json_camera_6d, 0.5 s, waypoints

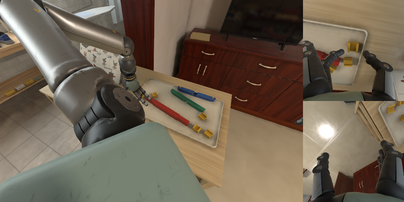R 493 102 318, 0 67 74, -42 -67 61, 126, tips 0 -75 145, 23 74 147, 0 74 147, -23 74 147. L -111 -19 725, 0 66 75, -92 -30 26, 47, tips 0 33 145, 23 -99 132, 0 -32 147, -23 -101 131. Base. Head 65 48. Camera 599, 0 -67 -75
{"right": {"position": [0.493, 0.102, 0.318], "rotation": [-0.905, 0.316, -0.284, -0.425, -0.673, 0.606], "gripper": 0.126, "thumb": [0.000, -0.075, 0.145], "index": [0.023, 0.074, 0.147], "middle": [0.000, 0.074, 0.147], "ring": [-0.023, 0.074, 0.147]}, "left": {"position": [-0.111, -0.019, 0.725], "rotation": [-0.392, 0.691, -0.608, -0.920, -0.295, 0.257], "gripper": 0.047, "thumb": [0.000, 0.033, 0.145], "index": [0.023, -0.099, 0.132], "middle": [0.000, -0.032, 0.147], "ring": [-0.023, -0.101, 0.131]}, "base": [0.000, 0.000, 0.000], "head": [1.132, 0.838]}

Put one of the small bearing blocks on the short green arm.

{"right": {"position": [0.493, 0.102, 0.318], "rotation": [-0.905, 0.316, -0.284, -0.425, -0.673, 0.605], "gripper": 0.126, "thumb": [0.000, -0.075, 0.145], "index": [0.023, 0.074, 0.147], "middle": [0.000, 0.074, 0.147], "ring": [-0.023, 0.074, 0.147]}, "left": {"position": [-0.107, -0.008, 0.741], "rotation": [-0.412, 0.680, -0.606, -0.911, -0.314, 0.266], "gripper": 0.047, "thumb": [0.000, 0.032, 0.145], "index": [0.023, -0.103, 0.128], "middle": [0.000, -0.031, 0.147], "ring": [-0.023, -0.103, 0.129]}, "base": [0.000, 0.000, 0.000], "head": [1.132, 0.838]}
